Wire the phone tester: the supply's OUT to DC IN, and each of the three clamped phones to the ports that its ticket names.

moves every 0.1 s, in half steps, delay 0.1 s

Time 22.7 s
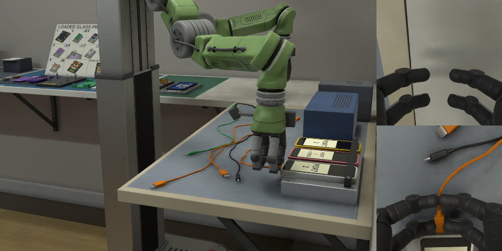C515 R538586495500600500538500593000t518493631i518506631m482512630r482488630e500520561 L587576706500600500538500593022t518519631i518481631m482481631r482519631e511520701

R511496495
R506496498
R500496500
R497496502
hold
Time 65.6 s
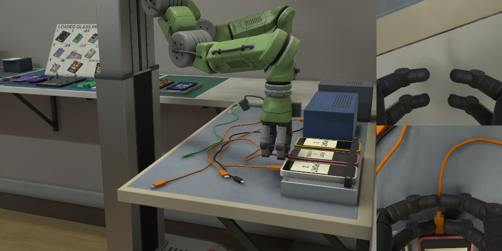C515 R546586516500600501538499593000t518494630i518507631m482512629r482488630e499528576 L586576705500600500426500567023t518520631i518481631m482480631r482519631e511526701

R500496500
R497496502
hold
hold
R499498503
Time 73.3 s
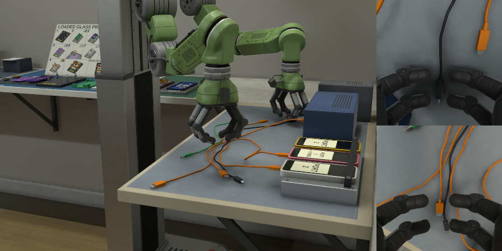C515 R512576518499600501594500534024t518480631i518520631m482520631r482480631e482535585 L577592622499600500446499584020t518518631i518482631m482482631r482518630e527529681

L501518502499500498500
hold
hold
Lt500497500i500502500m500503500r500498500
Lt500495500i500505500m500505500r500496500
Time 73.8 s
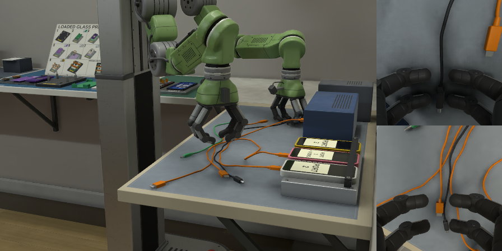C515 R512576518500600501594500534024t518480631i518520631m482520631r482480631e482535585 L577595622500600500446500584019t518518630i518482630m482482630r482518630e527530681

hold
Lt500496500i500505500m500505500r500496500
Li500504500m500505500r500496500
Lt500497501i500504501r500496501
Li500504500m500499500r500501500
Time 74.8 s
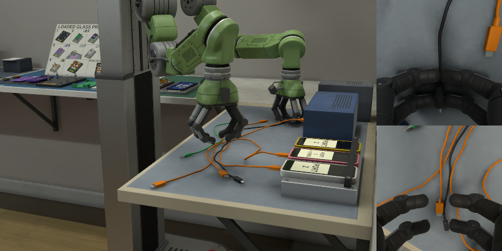C515 R512576518499600501594500534024t518480631i518520631m482520631r482480631e482535585 L577595622500600500446500584000t518508631i518494631m482488630r482514630e527530681

Lt500498498i500505497m500505498r500495498
Lt500492494i500514491m500514493r500486493
Lt500486489i500521483m500521486r500479487
Lt500485489i500523482m500522485r500479486
L496500505
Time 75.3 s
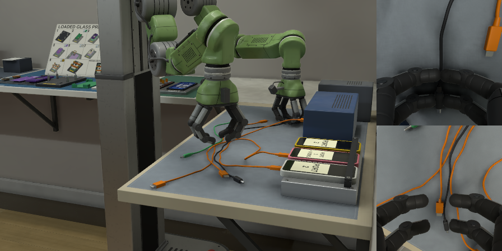C515 R512576518499600501594500534024t518480631i518520631m482520631r482480631e482535585 L577595622500600500446500584000t518508630i518494631m482489630r482511629e527530681

L496484505
L498466504502502499500
L502446513500510500500r500479486
L504438527500524500500
L509454549500542500500
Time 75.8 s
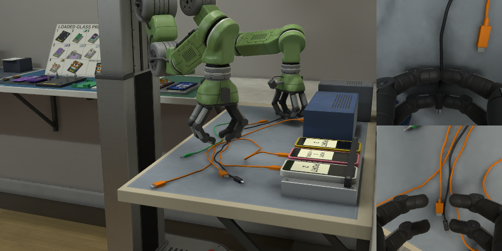C515 R512576518499600501594500534024t518480631i518520631m482520631r482480631e482535585 L577587624500600500450500587000t518508631i518495631m482489630r482511629e526528682

L516476569500558500500
Re502502499 L518492580500568500500e485488535
L518496580503570501500
L519498577503570501500
L523500572502568499500
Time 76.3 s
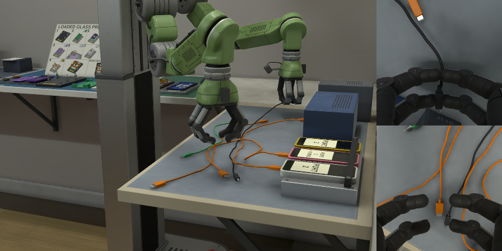C515 R512576518500600501594500534024t518480631i518520631m482520631r482480631e482536585 L581582641500600500502500600000t518508631i518495631m482489630r482511629e522526691

L539510553500556500500
L554520529500540500500
L556520503502522499500t500485489
L543514492
L522506493
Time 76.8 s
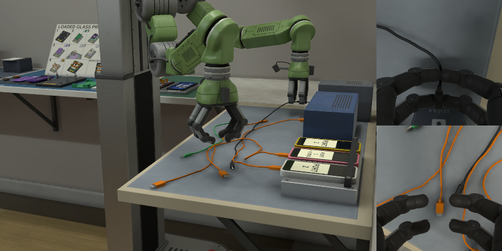C515 R512576518499600501594500534024t518480631i518520631m482520631r482480631e482536585 L594586649500600500538500592000t518508631i518495631m482489630r482511629e528525690

L506500498
hold
hold
hold
hold
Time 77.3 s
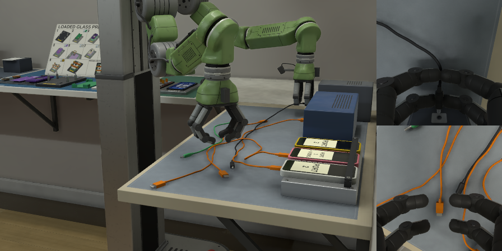C515 R512576518500600501594500534024t518480631i518520631m482520631r482480631e482536585 L594586649500600500538500593000t518508631i518495631m482489630r482511629e529525689

L501500502
L506500501
L510500500
L511500498
L509502499
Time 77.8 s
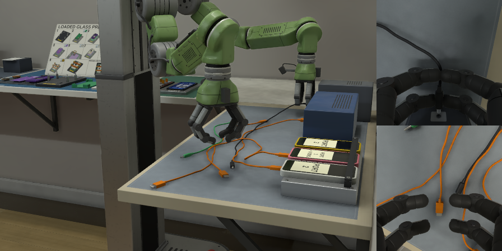C515 R512576518499600501594500534024t518480631i518520631m482520631r482480631e482536585 L596586648500600500538499593000t518508631i518495631m482489630r482511629e530524688

L509504499
L509502499
L506500498
L504500499
hold
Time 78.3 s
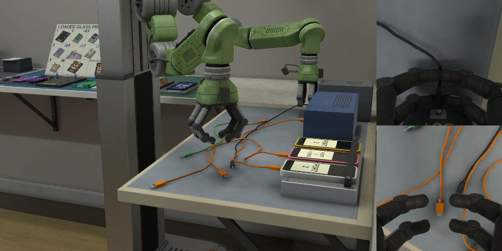C515 R512576518500600500594500534024t518480631i518520631m482520631r482480631e482536585 L598587648500600500538500593000t518508631i518495631m482489630r482511629e532524687

hold
hold
L497498502
L492498506
L492498506
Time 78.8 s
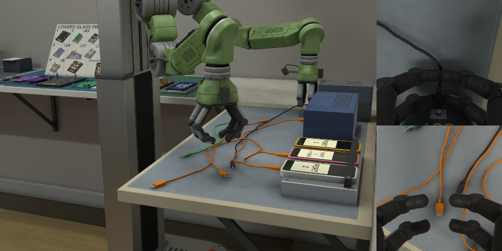C515 R512576518499600501594500534024t518480631i518520631m482520631r482480631e482536585 L597587648501600500538500593000t518508631i518495631m482489630r482511629e531525688

L493496505
L494492502
L494492502
L499496503
L506502501
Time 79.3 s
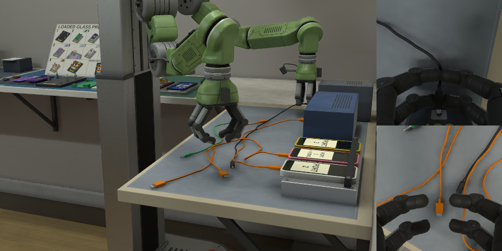C515 R512576518500600501594500534024t518480631i518520631m482520631r482480631e482536585 L596586648500600500538500593000t518508631i518495631m482489630r482511630e530525688

L509504499
L509504496
hold
L503500501500500500500
hold
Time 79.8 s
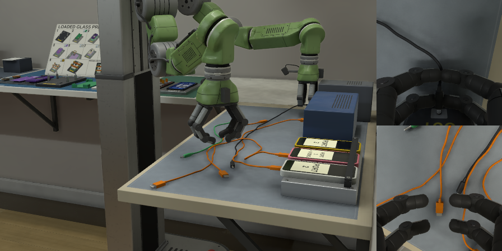C515 R512576518500600501594500534024t518480631i518520631m482520631r482480631e482536585 L598587647500600500538500593000t518508631i518495631m482489630r482511629e532524687

hold
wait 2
L507498500
L513496498
L518494495
L523496494
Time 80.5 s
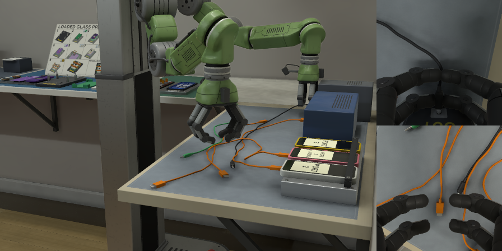C515 R512576518500600501594500534024t518480631i518520631m482520631r482480631e482536585 L598587647500600500538500593000t518508631i518495631m482489630r482511629e533524687

L526496492
L528494491
L523496494
Lm500520487
L513496498
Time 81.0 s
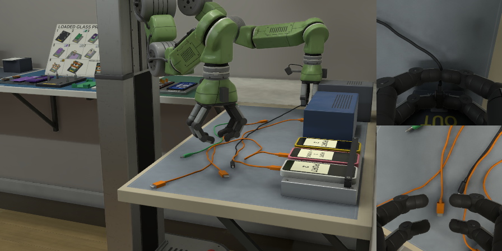C515 R511576518500600500594500534024t518480631i518520631m482520631r482480631e482536585 L600587646500600500538500593000t518508631i518495631m482490629r482511629e535524686

L507496500
L503496501
L499496503
L499496503
hold
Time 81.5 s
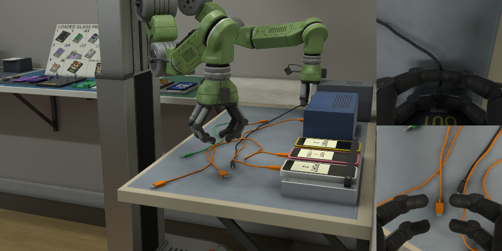C515 R512576518499600501594500534024t518480631i518520631m482520631r482480631e482536585 L600587647500600500538500593000t518508631i518495631m482490629r482511629e534524686

hold
R499520496499504498500t500499500i500501500m500501500r500499500 L501498502t501486490i500519485m500518489r500481488
R505542489499506498500 Lt500495495i500508493m500509495r500490495
R505550487500508500500 Lt500505499i500493499m500497501r500502500
R507542488498506501500 Lt500509500i500488500m500493502r500506501
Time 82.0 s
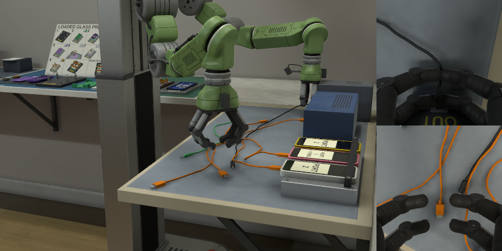C515 R513583516500600501595500531025t518479631i518521631m482521631r482479631e483536584 L600587647500600501538500593000t518509630i518494630m482489629r482511630e534524686

R503526493497504499500 L501500502t500510500i500487500m500493501r500506501
L499498503t500506501i500491501m500493501r500506501
L493480505i500497500m500497500r500502500
R498496504500500500500 L486464507t500499500r500501500
L459462518m500501500r500499500
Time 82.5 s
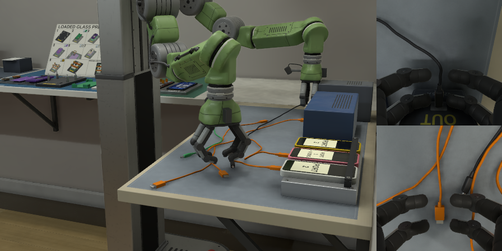C515 R513587514500600500596500529025t518479631i518521631m482521631r482479631e483536584 L600584647500600500538500593019t518518631i518483630m482482630r482518630e533523687

L437472536
L438482562
L454488585
Re502502499 L481494600e457492537
L503498607e472490526
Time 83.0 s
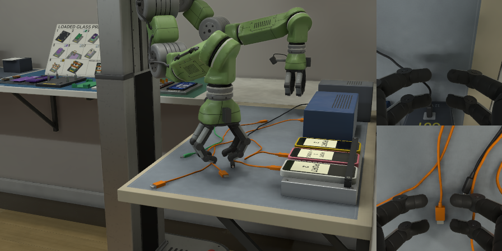C515 R513587514500600500596500529025t518479631i518521631m482521631r482479631e483536584 L587578660501600500538500593018t518516630i518483630m482483630r482517630e518523697

Re500502500 L516498608e485490517
L519498609
L516498608
L514496609
L515496611
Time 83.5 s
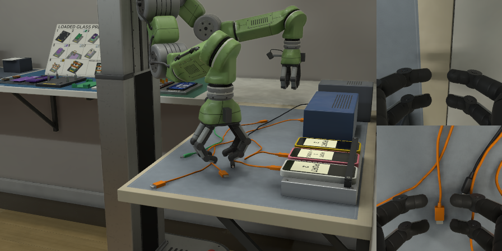C515 R513587514500600500596500529025t518479631i518521631m482521631r482479631e483537584 L591578687500600500538500593017t518516630i518483630m482483630r482517630e515522701

L515498611
L517498610
L516498608
L515498606
L514496602
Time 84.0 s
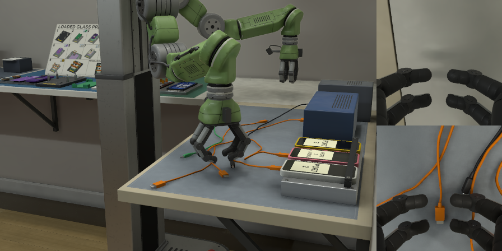C515 R513586515500600500596500529025t518479631i518521631m482521631r482479631e483537584 L595577715500600500538500593017t518516630i518483630m482483630r482517630e520520704

L512496581
L508498558
L503500529
L501500512500500500500
L498498501
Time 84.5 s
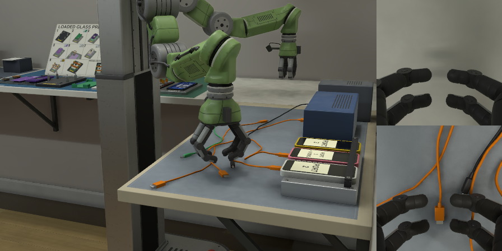C515 R513586515500600500596500529025t518479631i518521631m482521631r482479631e483537584 L598577730500600500538500593017t518516630i518483630m482483630r482517630e525520707

hold
R498502501t500501500m500499500r500501500
R500520500t500503499i500496499m500496499r500504499
R502538499500502500500t500501500i500499500m500498500r500502500
R500542500m500499500r500501500
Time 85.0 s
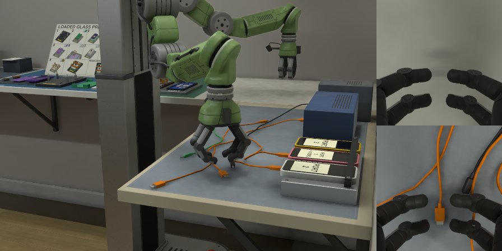C515 R513589514499600500596500529022t518481630i518519630m482519630r482481630e483537584 L598577730500600500538500593017t518516630i518483630m482483630r482517630e525520707

R500534500499502498500
R498520501
hold
Ri500503504
Ri500504504
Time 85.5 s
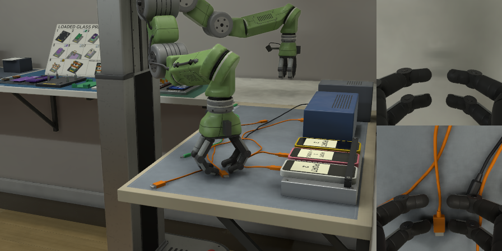C515 R514594514501600500596499528020t518480631i518517628m482519631r482481631e482537584 L598577730500600500538500593017t518516630i518483630m482483630r482517630e525520707

R498506504i500505505
R497492502
R497474502i500506505
R498460501
R499460503i500500499
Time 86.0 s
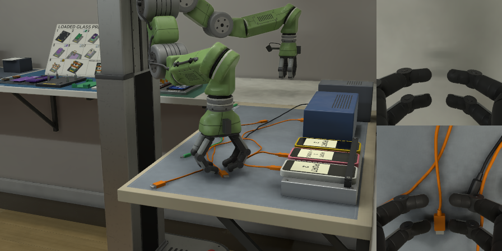C515 R514591514500600500596500528025t518480631i518521633m482519631r482481631e483537584 L598577730500600500538500593017t518516630i518483630m482483630r482517630e525520707

R498474504i500498498
hold
hold
hold
R498518494t500499500i500501500m500502500r500498500
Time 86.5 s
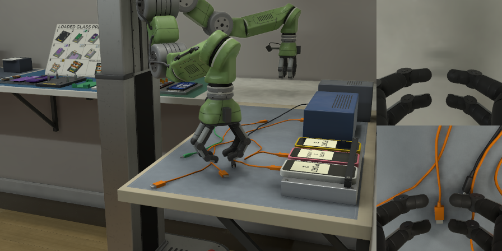C515 R514586514500600500596500528024t518480631i518520631m482519631r482481631e483537584 L598577730500600500538500593017t518516630i518483630m482483630r482517630e525520707

R497534488
R496538491
R496530498500500500500
R498516501
R497504502
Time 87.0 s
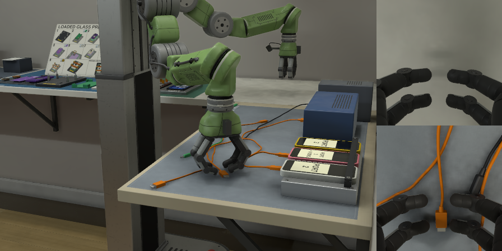C515 R513594512500600500596500528025t518479631i518521631m482521631r482479631e483536583 L598577730500600500538500593017t518516630i518483630m482483630r482517630e525520707

R484502499
R475498495
R481488496
R494474502
R503464508
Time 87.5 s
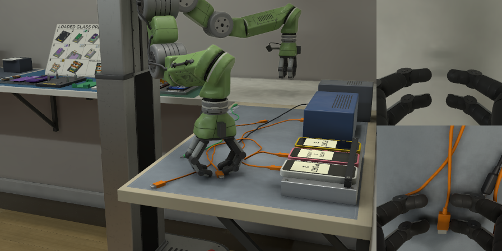C515 R510592512500600500596500528025t518479631i518521631m482521631r482479631e482537583 L598577730500600500538500593017t518516630i518483630m482483630r482517630e525520707

R507460514
R506472513
hold
hold
hold
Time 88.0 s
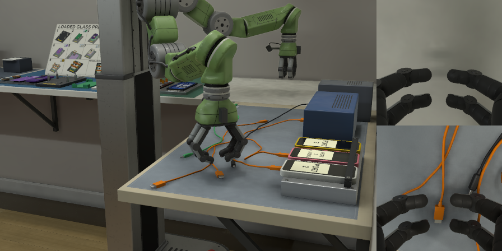C515 R511586514500600500596500528025t518479631i518521631m482521631r482479631e482537584 L598577730500600500538500593017t518516630i518483630m482483630r482517630e525520707

hold
hold
R502518499500514500500
R503536498500526500500
R503542498500522500500
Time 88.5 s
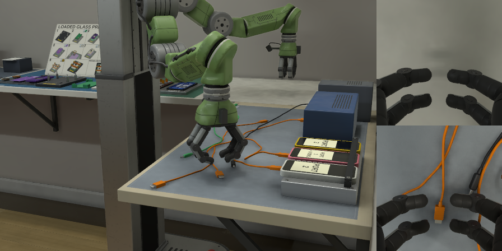C515 R512589513500600500598500522025t518479631i518521631m482521631r482479631e482537583 L598577730500600500538500593017t518516630i518483630m482483630r482517630e525520707

R500534500500510500500
R498520501
hold
hold
hold
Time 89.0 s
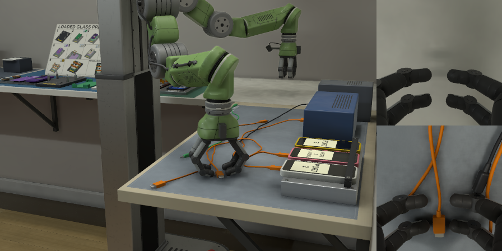C515 R512595513500600501599500515025t518479631i518521631m482521630r482479630e482537583 L598577730500600500538500593017t518516630i518483630m482483630r482517630e525520707

Rt500503500i500497500m500497500r500503500
Rt500506500i500495500m500495500r500505500
hold
Ri500495500m500495500r500505500
Rt500502500i500495500m500495500r500505500
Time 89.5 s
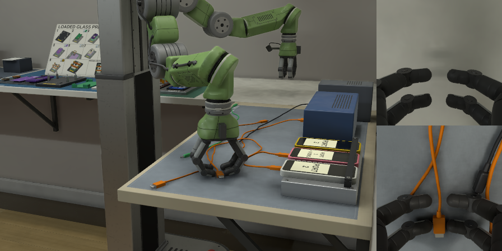C515 R512595513500600500599500515014t518485630i518516630m482516630r482484630e482537584 L598577730500600500538500593017t518516630i518483630m482483630r482517630e525520707

Rt500502500i500495500
Rt500503500i500495500m500501500r500499500
Rt500503500i500495500m500501500r500499500
Rt500504500i500495500
Rt500504500i500495500
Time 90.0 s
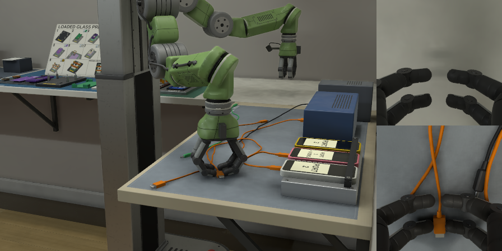C515 R512595513500600500599500515004t518489630i518509630m482515630r482485630e482537584 L598577730500600500538500593017t518516630i518483630m482483630r482517630e525520707

Ri500495500
Rt500503500i500495500
Rt500504500i500495500
Ri500495500
R497504502t500502498i500496497m500496498r500504498
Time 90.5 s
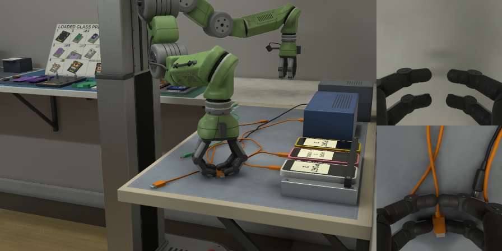C515 R512595513500600500599500515000t519492632i518506632m482515630r482484631e482537583 L598577730500600500538500593017t518516630i518483630m482483630r482517630e525520707

Rt500508494i500487491m500487493r500513493
Rt500513490i500479484m500479488r500521488
Rt500515489i500477482m500478486r500522486
R497498502i500477483m500479487
R497482502
